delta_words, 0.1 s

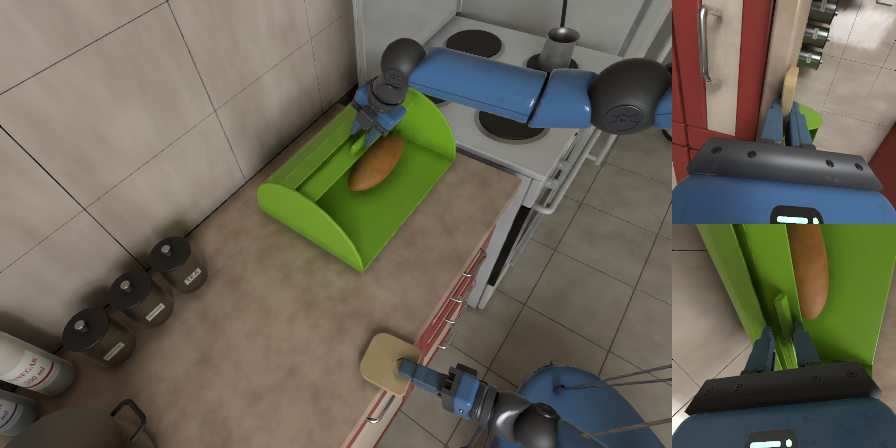R -1 582 661, -33 90 29, 67 43 -60, 29. L 52 756 206, -87 15 47, -14 -99 7, 11. Camera 764, -9 81 59, 99 11 0

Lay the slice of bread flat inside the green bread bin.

R right 0 L up 2 tipaway 0 close 1
